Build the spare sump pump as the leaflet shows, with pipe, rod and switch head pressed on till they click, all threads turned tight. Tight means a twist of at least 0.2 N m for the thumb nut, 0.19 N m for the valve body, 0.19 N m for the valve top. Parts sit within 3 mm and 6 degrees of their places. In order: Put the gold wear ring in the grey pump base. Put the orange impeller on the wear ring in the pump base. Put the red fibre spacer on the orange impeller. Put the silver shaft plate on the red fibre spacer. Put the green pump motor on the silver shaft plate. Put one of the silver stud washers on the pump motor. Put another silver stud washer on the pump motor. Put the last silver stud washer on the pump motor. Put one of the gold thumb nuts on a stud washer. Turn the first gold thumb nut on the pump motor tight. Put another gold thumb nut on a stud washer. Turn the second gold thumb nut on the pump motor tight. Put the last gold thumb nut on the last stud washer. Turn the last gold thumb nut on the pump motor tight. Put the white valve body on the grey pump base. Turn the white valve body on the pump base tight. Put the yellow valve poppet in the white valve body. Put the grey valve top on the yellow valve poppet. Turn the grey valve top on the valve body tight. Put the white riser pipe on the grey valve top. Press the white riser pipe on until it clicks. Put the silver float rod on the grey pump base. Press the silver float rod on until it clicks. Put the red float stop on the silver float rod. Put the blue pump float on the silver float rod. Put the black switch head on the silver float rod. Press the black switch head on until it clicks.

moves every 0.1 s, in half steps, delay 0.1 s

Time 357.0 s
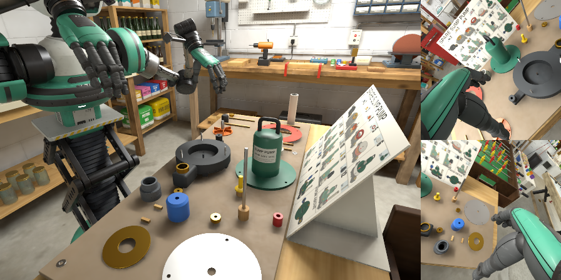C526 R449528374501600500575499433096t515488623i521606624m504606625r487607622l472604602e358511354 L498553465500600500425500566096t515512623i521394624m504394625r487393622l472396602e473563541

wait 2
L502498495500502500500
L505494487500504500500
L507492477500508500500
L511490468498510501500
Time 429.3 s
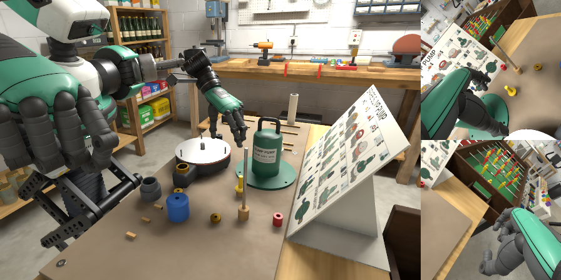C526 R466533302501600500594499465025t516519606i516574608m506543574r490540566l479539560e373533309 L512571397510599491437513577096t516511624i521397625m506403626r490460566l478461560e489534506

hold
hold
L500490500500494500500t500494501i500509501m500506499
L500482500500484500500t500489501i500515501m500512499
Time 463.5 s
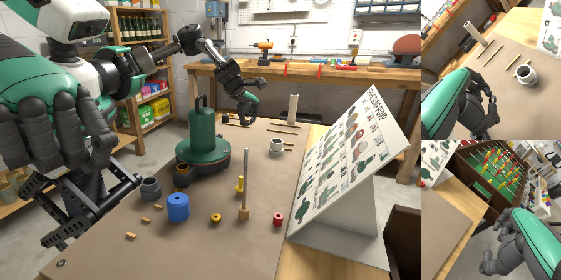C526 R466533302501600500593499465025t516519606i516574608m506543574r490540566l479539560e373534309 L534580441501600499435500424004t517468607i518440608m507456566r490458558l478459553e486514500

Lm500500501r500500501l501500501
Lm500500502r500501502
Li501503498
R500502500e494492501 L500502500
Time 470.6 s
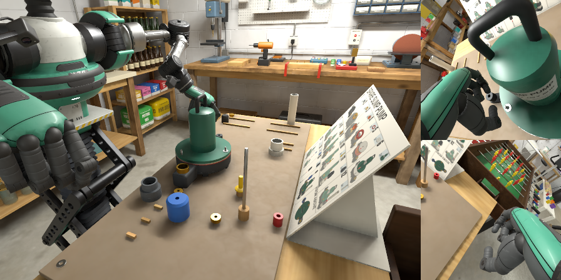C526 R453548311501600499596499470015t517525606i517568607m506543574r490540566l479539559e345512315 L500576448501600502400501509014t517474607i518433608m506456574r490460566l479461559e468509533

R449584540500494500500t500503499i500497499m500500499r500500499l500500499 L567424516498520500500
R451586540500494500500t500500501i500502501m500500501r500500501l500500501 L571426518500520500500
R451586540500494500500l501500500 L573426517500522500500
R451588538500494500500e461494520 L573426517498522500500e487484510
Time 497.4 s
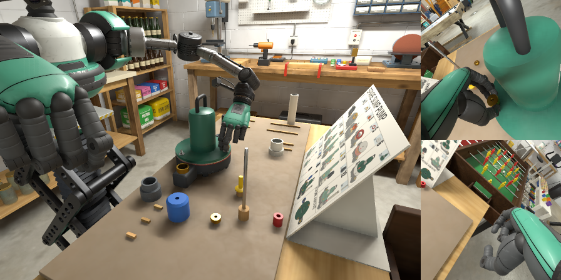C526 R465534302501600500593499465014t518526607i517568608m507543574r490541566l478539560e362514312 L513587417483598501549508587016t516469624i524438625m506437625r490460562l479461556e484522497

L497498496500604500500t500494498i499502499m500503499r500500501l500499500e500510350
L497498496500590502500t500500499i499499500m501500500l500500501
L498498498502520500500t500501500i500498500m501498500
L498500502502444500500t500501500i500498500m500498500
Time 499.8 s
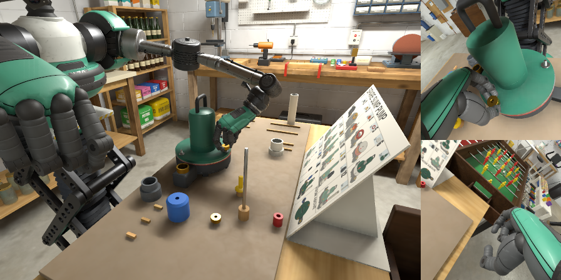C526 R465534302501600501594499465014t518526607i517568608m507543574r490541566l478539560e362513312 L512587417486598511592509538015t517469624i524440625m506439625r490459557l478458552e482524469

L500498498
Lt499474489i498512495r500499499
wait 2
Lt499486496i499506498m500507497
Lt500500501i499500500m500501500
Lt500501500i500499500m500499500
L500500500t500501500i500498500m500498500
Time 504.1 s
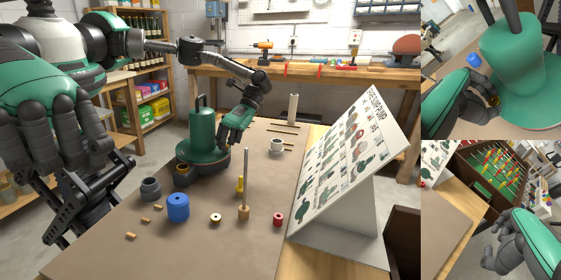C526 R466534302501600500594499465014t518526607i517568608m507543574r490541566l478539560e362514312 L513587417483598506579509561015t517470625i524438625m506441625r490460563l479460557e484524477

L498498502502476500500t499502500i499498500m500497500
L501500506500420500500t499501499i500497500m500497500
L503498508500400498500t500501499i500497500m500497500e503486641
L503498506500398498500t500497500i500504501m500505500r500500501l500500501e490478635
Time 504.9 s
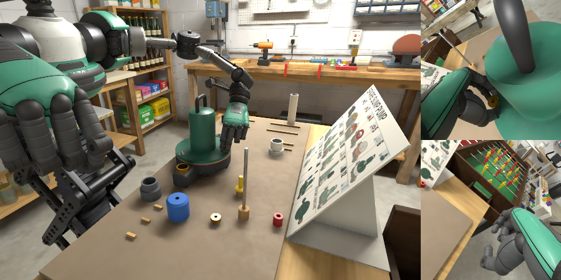C526 R465534302501600501594499465014t518526607i517568608m507543574r490541566l478539560e362513312 L513586417484598493506508599020t515474625i524439626m506439625r490460566l479461559e480519511

L502500498500560500500t503477493i498510497m499511496r500500497e515512441
L499500496500592500500l501500497
L499500496500602500500t501478493i498512496m499511496r500500497
L497500496502602500500t500489497i499506498m500505498r500500499l500500499e505510358
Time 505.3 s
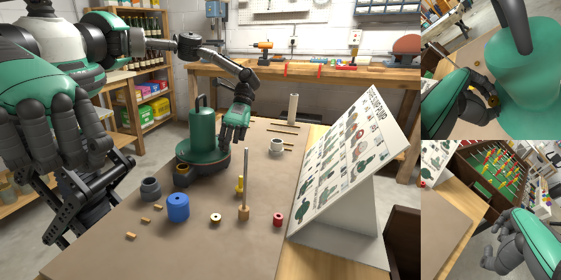C526 R465534302501600500594499465014t518526607i517568608m507543574r490541566l478539560e362514312 L513587417483598500550509586015t517470624i524439626m505441624r491460563l479461557e484523493

L498500498502602500500t499500500i501500500m501499500r500500501l499500501
L498498498502558500500t499501500i500498500m501498500
L500500500502476500500t498502500i500498500m501497500
L503500506502420500500t498501499i500497499m500496500e512490618
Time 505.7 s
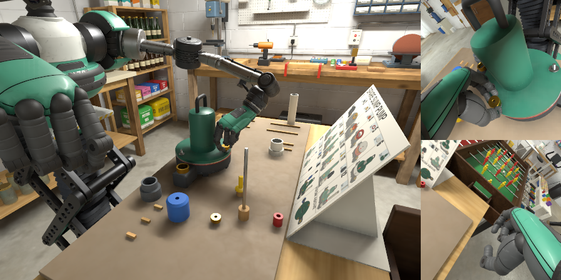C526 R465534301501600501594499465014t518526607i517568608m507543574r490541566l478539560e362513312 L512587416485598509586509551020t518474625i524438626m506440624r491460563l478461557e484524479

L501498508500402500500t499501499i500497500m500496500
L501498506498398498500t499498500i500505500m500504501r499500503l501500502
L500498502498396498500t499500501i499504501m500503501e480476624
L498498500498418500500i499505500m500501500
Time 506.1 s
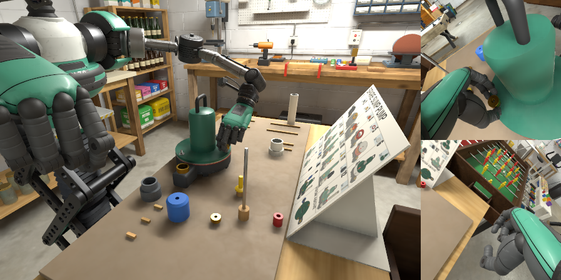C526 R465533302501600501594499465014t518526607i517568608m507543574r490541566l478539560e362514312 L513587417483599498531508595021t515474624i524438626m506438626r490460565l478461558e482520506

L498498502498458500500t500495499i499503499m500502499
L500498500498508500500t502483495i499507497m500507496r500499498l500500498
L502500500500560500500t503473490i498511495m499512494r500500497
L502500498500592500500t503473490i498513495m499513494l501500497e521520398
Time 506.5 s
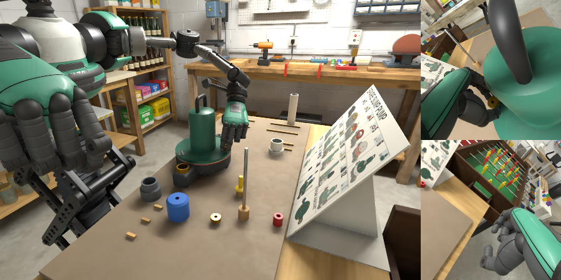C526 R465533302501600501594499465014t518526607i517568608m507543574r490541566l478539560e362514312 L513587417484599494516508598017t516471624i524440625m506439625r490460565l479461558e482521506

L499498496500602500500t501474490i497515494m499513494r500500497
L497498496500602500500t500475491m500513495r500500497l501499498
L497498496502602500500l501499498
L498498498502580500500m500512495r500500497l500500498
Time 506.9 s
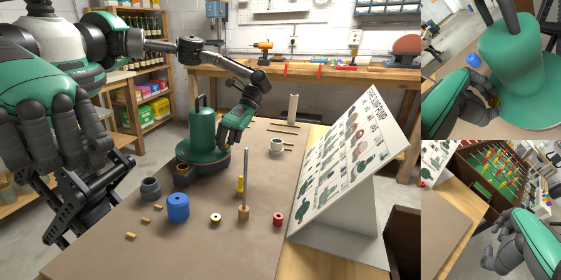C526 R465534302501600500594499465014t518526607i517568608m507543574r490541566l478539560e362513312 L513587417484599506578509561015t517470624i524440625m506441624r490460561l479460555e484524477

L500498498502540500500l500500498
L500498500
Lt498474490r500499497l500499498
hold
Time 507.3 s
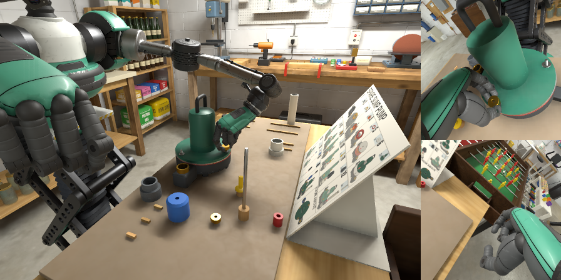C526 R465534302501600501594499465014t518526607i517568608m507543574r490541566l478539560e362513312 L512587417486598510592509538015t517471624i523440625m506441625r490460559l479460553e482525469

Lt499486496i499507498m500506498r500500499
Lt501500500i500501500m500501500r500501502l500501501
Lt501501500i500499500m500499500
Lt500501500i500499500m500499500
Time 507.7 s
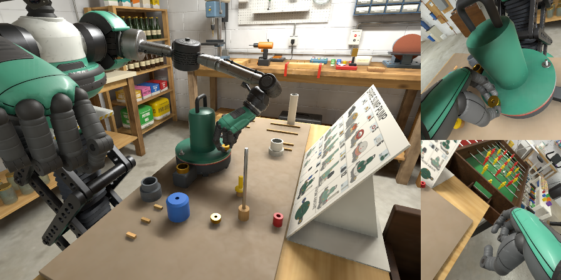C526 R465534302501600501594499465014t518526607i517568608m507543574r490541566l478539560e362513312 L512587417486598511592509538019t518473624i524438626m506440625r490460559l478460553e482525469

Lt500501500i500498500m500498500
Lt500502500i500498500m500497500
Lt500503499i499497499m500496499
hold
Lt499500500i500498500m500497500r500500502l501500502
Lt498499501i500498501m500497501r500499504l501501504
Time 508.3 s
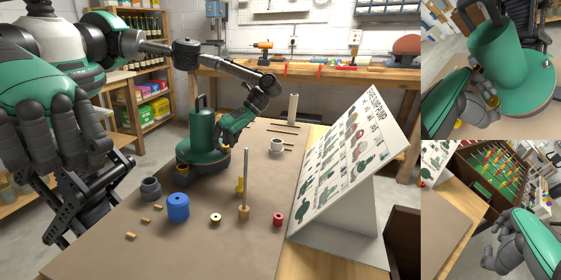C526 R465534302501600501594499465014t518526607i517568608m507543574r490541566l478539560e362513312 L512587417486598511592509538025t517476624i523435625m506435624r490460559l478460553e482525469

L500500500500478500500e509492531
L502500502500438500500i500499500r500499503l500500504
L503498504500408500500t499499500r500500502l500500502
L501496506498398500500m501500500r500500502l500500502e504486647
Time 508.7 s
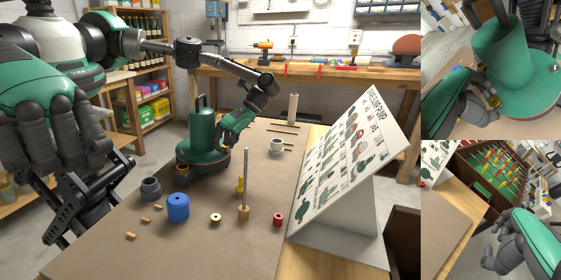C526 R465534301501600501594499465014t518526607i517568608m507543574r490541566l478539560e362513312 L513587416484598507577508564026t516474625i523433625m506433625r490459564l479461558e484524486

L501496504496398499500t499494500i500505500m501505500r500500502
L498498502498398498500
L496496501496420501500t500495500i500505500m500505500e481478586
L496496501496458501500t501500500i501500500m500505500
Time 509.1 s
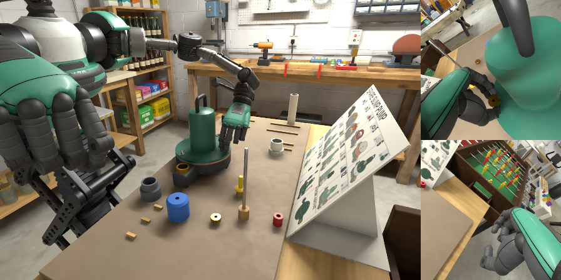C526 R465533302501600501594499465014t518526607i517568608m507543574r490541566l478539560e362513312 L513587417484599495514507599019t514471625i523437626m507437625r490460566l479461559e481519510

L498500498498508500500i500499500m500505500
L499500496500560500500t502492498i500503499m500502499
L499500496502592502500t502480494i499509497m499506496r500500498l500500498e521522398
L497500496502602502500t502472490i498513496m499509495r500500497l501500497
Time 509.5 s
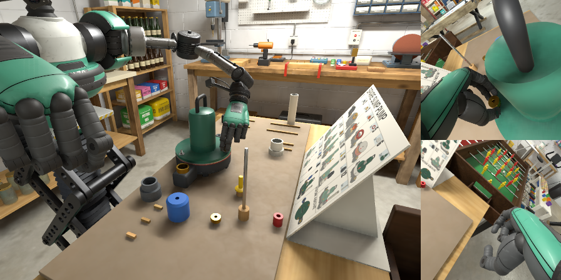C526 R465534302501600500594499465014t518526607i517568608m507543574r490541566l478539560e362513312 L513586417483599497533508594018t515471625i524437625m507440625r490459566l479461559e483522500

L497500496500604500500t501487496i499506498m500505498r500500499l500500499
L495500497500604500500t500502500i500499500m501500501r500500502l500500502
L496498499502558502500t500504501i500498500m501499501r500500502l500500502e488498407
L498498500502476500500t500504500i500497500m500498500
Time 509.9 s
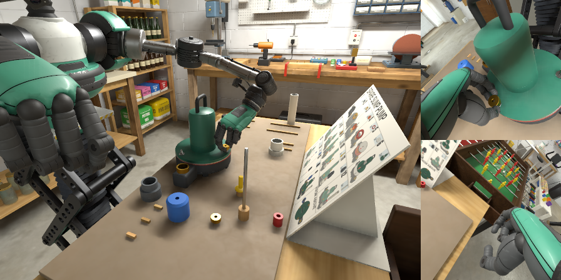C526 R465534302501600501594499465014t518526607i517568608m507543574r490541566l478539560e362514312 L512587416485598508587509548019t515473625i524437625m507440625r490460565l478461559e483524474

L503500504502418498500t500502500i500496500m500497500
L501500508500400500500t500502500i500497500m500496500e501490641
L501498508498398500500t500497500i500504500m500505500e490482635
L501496504498398498500i500504500m500505500e482476620
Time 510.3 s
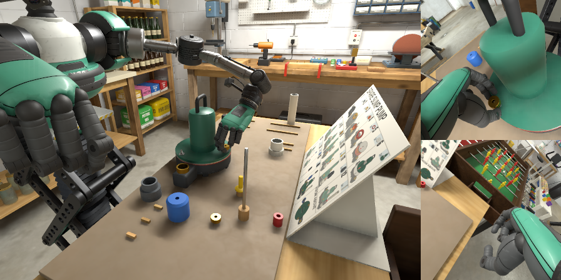C526 R466533302501600501594499465014t518526607i517568608m507543574r490541566l478539560e362513312 L513587417483598501548508587026t515476625i524433625m507436625r490460566l479461559e483521500

L498498500498418498500i500505500m499500499
L500496500496456501500i500505500m499499499
L500498500498508500500
L502500498500560500500i499505500
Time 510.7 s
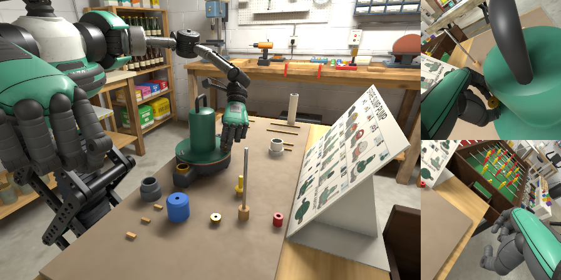C526 R465534302501600501594499465014t518526607i517568608m507543574r490541566l478539560e362513312 L513586417484598492505509600020t514474625i524439626m506438625r490460566l479461559e481519510

L499502496502592500500t501491498i499503499m500502499e521520400
L499500496502602500500t502481494i498508496m500507497r500500498l500500498
L499498496500602500500t501491498i499503499m500504499r500500499l500500499
L497498496500602502500t499502501i500499501m500499501r500500501l500500501e489506346
